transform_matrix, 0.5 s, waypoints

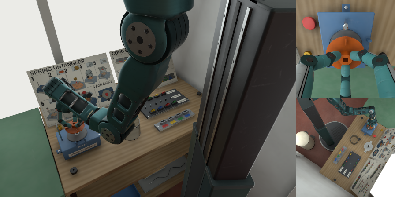R 413 -277 134, 2 0 -100, 0 100 0, 21, tips 0 -19 152, 16 9 152, -16 9 152. Base. Camera 107 386 759, -3 -80 -60, -100 4 0
matrix: -1.000 -0.004 0.024 0.413 -0.004 1.000 0.005 -0.277 -0.024 0.005 -1.000 0.134; gripper: 0.021; thumb: 0.000 -0.019 0.152; index: 0.016 0.009 0.152; middle: -0.016 0.009 0.152
base: 0.000 0.000 0.000

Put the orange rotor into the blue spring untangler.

matrix: -1.000 -0.005 0.024 0.414 -0.005 1.000 0.005 -0.276 -0.024 0.005 -1.000 0.123; gripper: 0.005; thumb: 0.000 -0.013 0.150; index: 0.009 0.004 0.149; middle: -0.010 0.003 0.149
